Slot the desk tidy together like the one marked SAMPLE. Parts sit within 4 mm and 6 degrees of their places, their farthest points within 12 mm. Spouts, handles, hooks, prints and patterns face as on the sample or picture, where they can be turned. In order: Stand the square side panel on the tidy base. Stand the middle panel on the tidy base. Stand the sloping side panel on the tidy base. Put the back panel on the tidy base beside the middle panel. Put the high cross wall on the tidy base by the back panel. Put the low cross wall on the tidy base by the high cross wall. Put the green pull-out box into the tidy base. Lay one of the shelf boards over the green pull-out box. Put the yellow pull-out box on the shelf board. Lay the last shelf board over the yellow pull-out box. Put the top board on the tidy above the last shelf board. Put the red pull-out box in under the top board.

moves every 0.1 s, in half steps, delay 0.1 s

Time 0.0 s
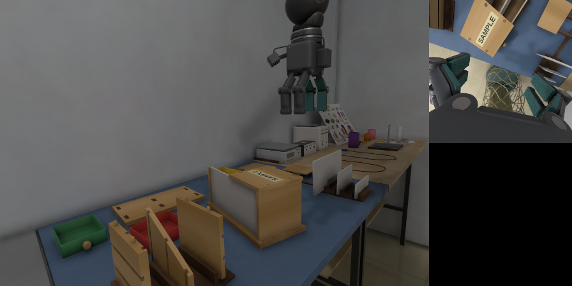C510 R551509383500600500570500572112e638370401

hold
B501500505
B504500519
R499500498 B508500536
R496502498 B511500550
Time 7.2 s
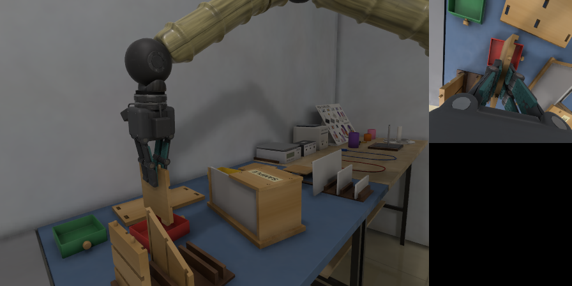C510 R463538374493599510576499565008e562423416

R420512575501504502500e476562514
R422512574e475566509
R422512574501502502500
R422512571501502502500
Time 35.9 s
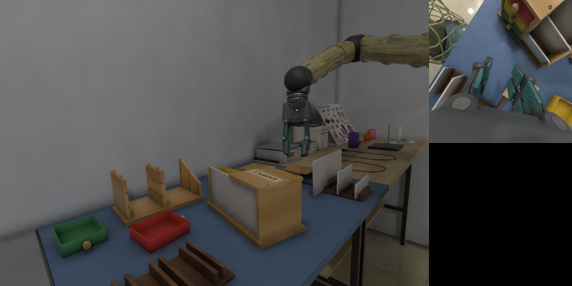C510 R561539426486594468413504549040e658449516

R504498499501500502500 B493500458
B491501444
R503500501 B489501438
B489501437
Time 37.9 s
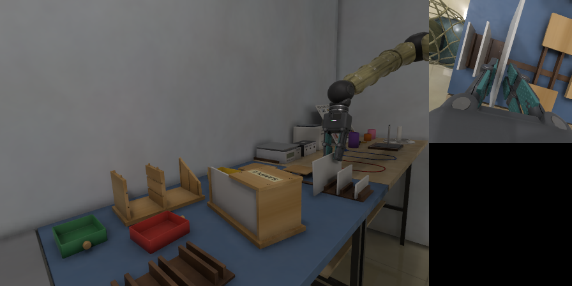C510 R602553449477594473432505573022e718454507

hold
hold
R500498500500502500477
hold
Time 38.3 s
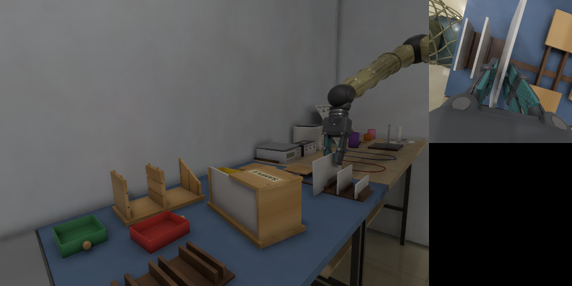C510 R602554449477594473432504574022e718455507

hold
hold
hold
hold
hold
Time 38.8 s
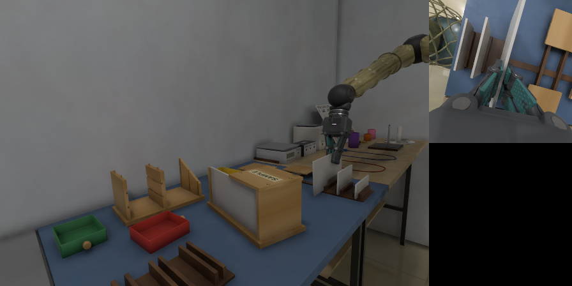C510 R602554449477594474433504574004e718455507

hold
R499478498
R498452501
R498424501
R496406501e524472489
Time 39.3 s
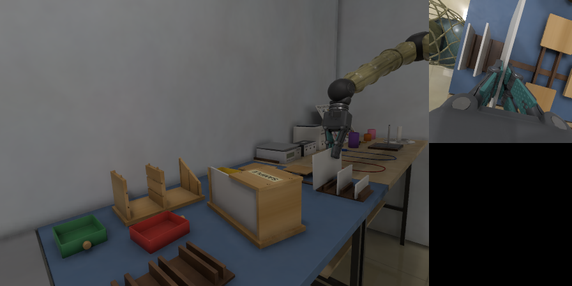C510 R602545449477594474433504574004e721450506

R490404499
R483416499
R467432498
R453444495
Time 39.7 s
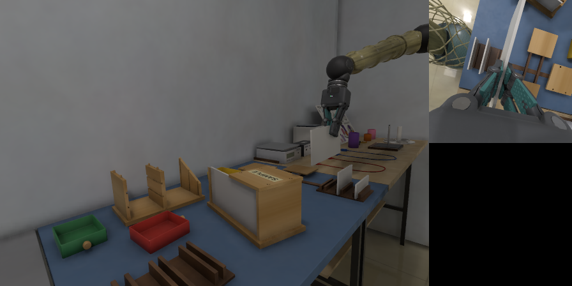C510 R600528450477594474433504574004e723445504

R439460495e442474500
R425474495500502500500e426478501
R409486493501502502500e408478499
R396490492e398480496
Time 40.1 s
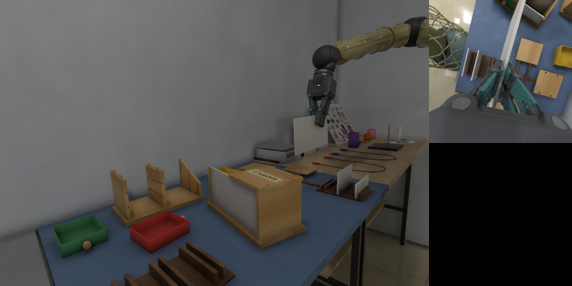C510 R585520449477594474434505575004e710438503

R393494492501502502500e396482492
R391494491e394488489
R392494493e397494487
R392496493502502503500e400498483
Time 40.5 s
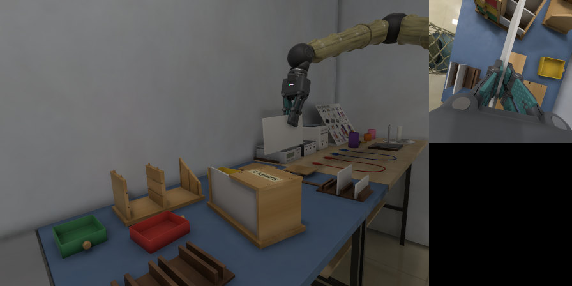C510 R558518447477594475434504575004e681434501

R392496493e405500480
R392496493e405502477
R392496493499504503500e406506474
R392494493e408508470
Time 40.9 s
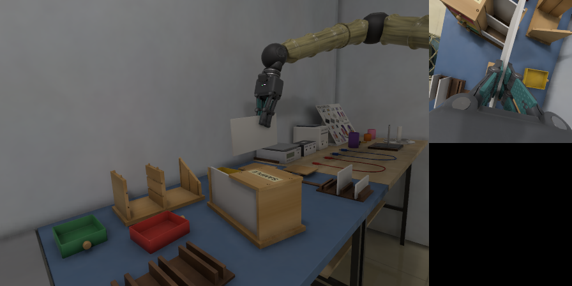C510 R534517445476594475435504576004e659435496

R392496493502502503500e408512467
R392494493502502503500e411512463
R392494493e411516461
R393494495501502502500e412522458
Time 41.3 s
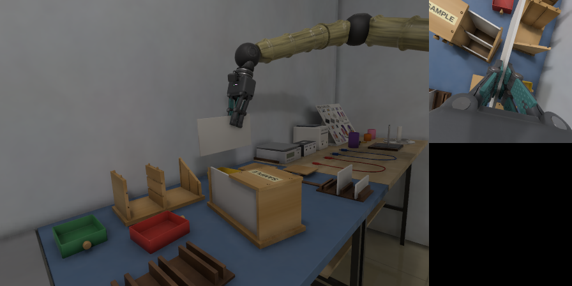C510 R513516444476594476436503577004e643437490

R393496495e413522452
R392496493502504503500e412524448
R390496494e413528442
R391496496e412532436
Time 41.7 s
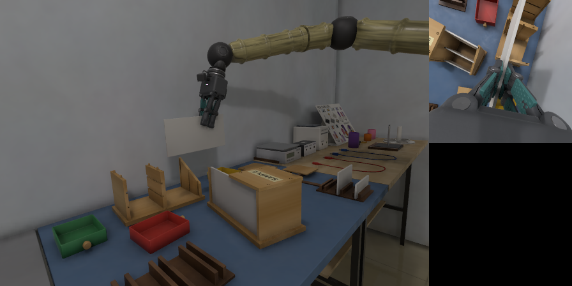C510 R487515442475594477437503578004e618444476

R391496496502502503500e412534429
R393496495e412538422
R402498493502504503500e417540419
R414502497e427542419
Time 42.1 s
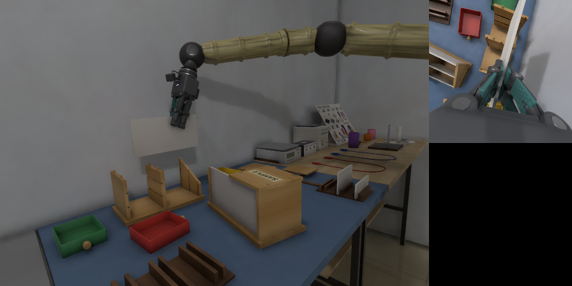C510 R466514441474594477437502578004e603450463

R434514498
R454528499
R474536501
R488534503
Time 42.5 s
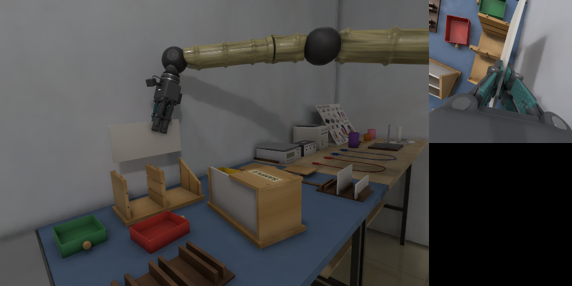C510 R453520440473594478438501579004e588461446

R498522504
hold
hold
hold
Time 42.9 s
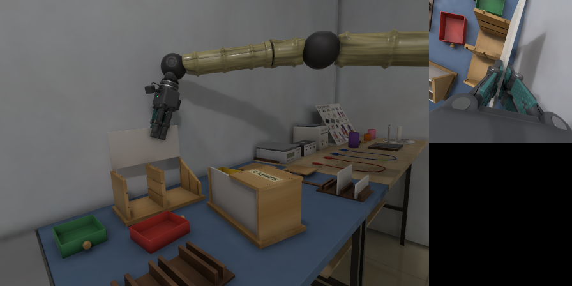C510 R452523440473594478438501579004e588463446

hold
hold
R501498502
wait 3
R502506503501502502500
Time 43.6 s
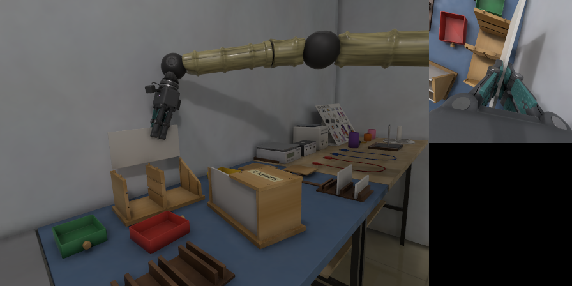C510 R452522440473594478438501579004e588463446

R502514503
R502518503
R499518503
R500516500502500499500
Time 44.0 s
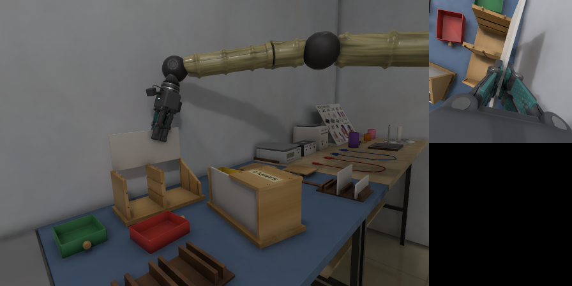C510 R453525441472594479439500579004e588464447

R499514498
R499510498
hold
hold
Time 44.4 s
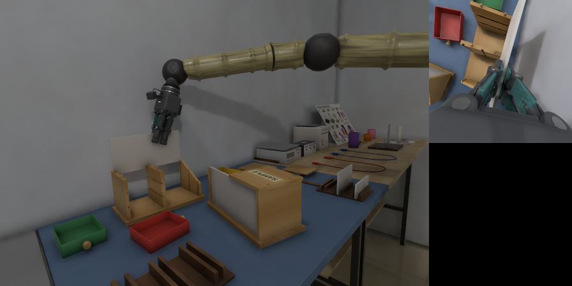C510 R453527441472594479439500579004e588465447

hold
R500524500
R500546500
R499562498
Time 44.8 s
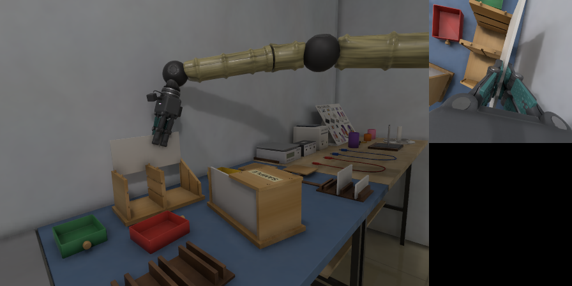C510 R453530441472594479439500579004e588465447

R499566498e497540502
R501568497
R501568497
R499560498
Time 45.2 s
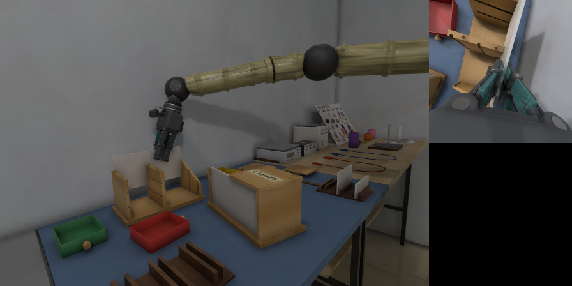C510 R453543441472593479439500579004e588472448

R499550498
R501540502
R504532502
R503520501
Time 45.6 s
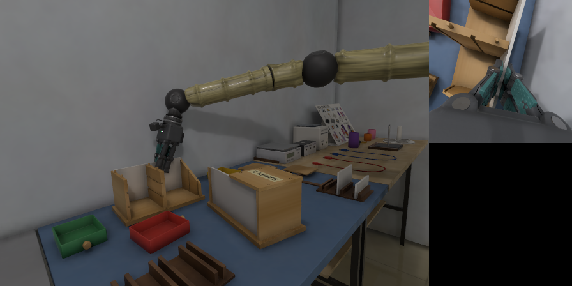C510 R453552441472594479439500579004e587478447

hold
R501514502
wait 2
R501508502
R501504502501500497520
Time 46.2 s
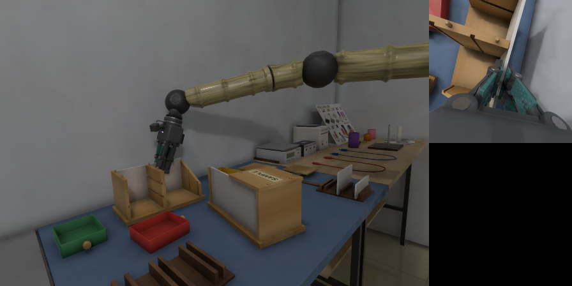C510 R453552441472594479439499579004e587478447

hold
hold
R499498496
R499494496
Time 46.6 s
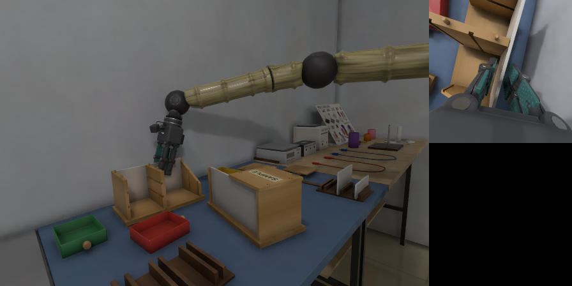C510 R453553441473594479439500579026e587478447

R499476498
R500456500
R503436501e511468509
R506428498
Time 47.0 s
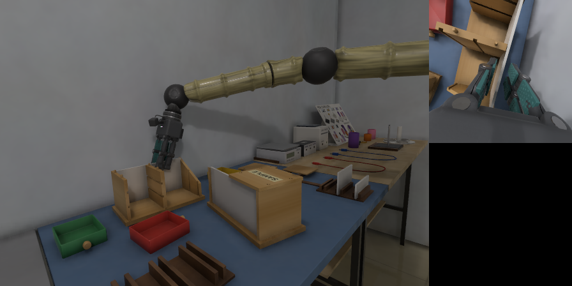C510 R453544441473594480439500579026e587473447

R517438501
R532458498502500499500
R552476499502498499500
R570490497502498499515
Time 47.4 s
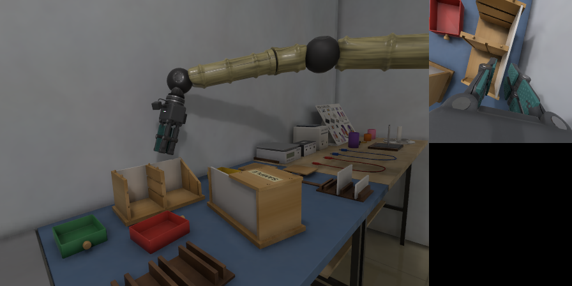C510 R458534441473594481439499579026e591465452

R589502496501498497500e566456574
R602508494501498494500e575458573
R608508495501498494500e576456567
R608508495502498496500e573458559
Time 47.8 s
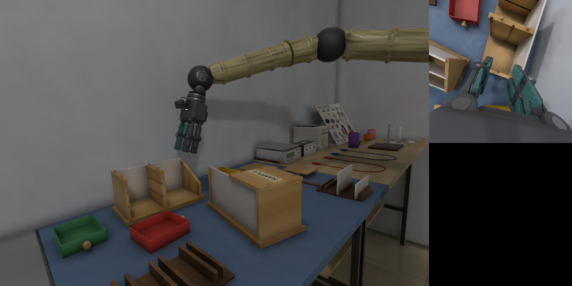C510 R481535439475595482438499579041e610452471

R609510494502498496500e573458552
R609510494501498494500e572462546
R610508496501498494500e568464541
R608508495501496494500e568468537
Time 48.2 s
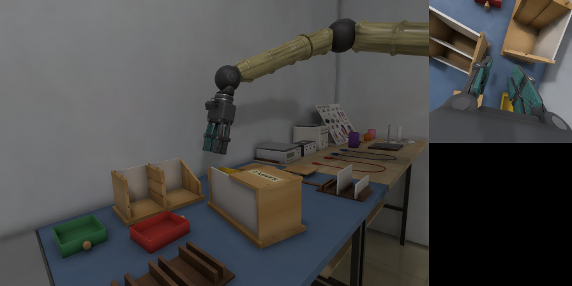C510 R502537438477596484438498578041e622445479

R606510494503496493500e567468532
R608510493503498493500e565470529
R606508494501498494500e565470526
R606510494501498494500e566474523
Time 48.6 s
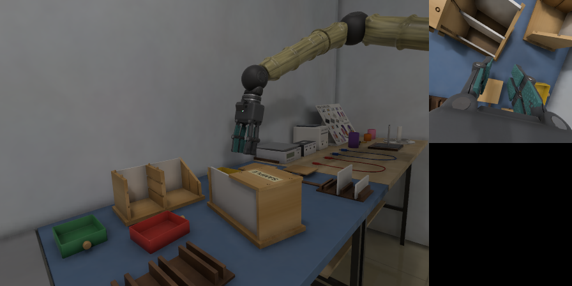C510 R528539437480597485436499577041e641435488

R608510495503498493500e568474522
R606510494e567476520
R606510494502498496500e567478518
R608510495504498495500e566480516
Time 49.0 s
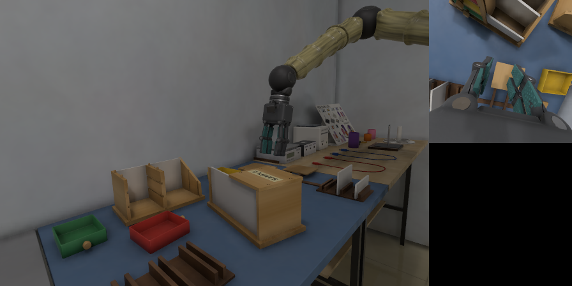C510 R549541436482598487435499576041e653431491

R608508495503498493500e568482515
R606508494501498494500e569484514
R606510494501498494500e568488512
R608510493503498493500e568492512
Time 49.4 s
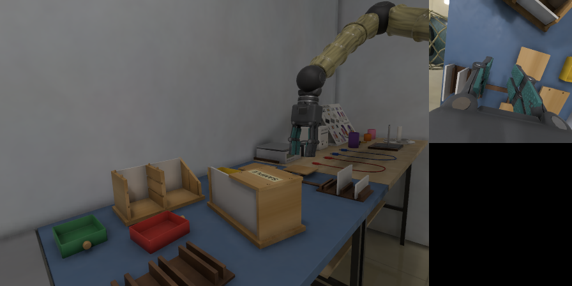C510 R573542434485598488434499575041e668426495

R605510495504498495500
R602510494502498496500
R589508496502498496500
R570510497502498496500e548504507
